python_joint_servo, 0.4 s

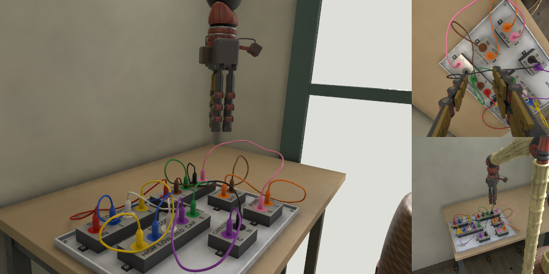R joints -21 15 9 99 2 58 -38, 542 208 202, -3 2 -100, -85 53 4, 46. Torso joints 141. Camera 107 736 316, 65 -73 -22, -74 -67 6
arm.servo_j([-0.374, 0.255, 0.165, 1.735, 0.030, 1.006, -0.658])
arm.gripper.move(0.046)
torso.move(0.141)

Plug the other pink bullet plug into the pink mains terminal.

arm.servo_j([-0.533, -0.003, 0.212, 1.988, 0.053, 0.774, -0.127])
arm.gripper.move(0.103)
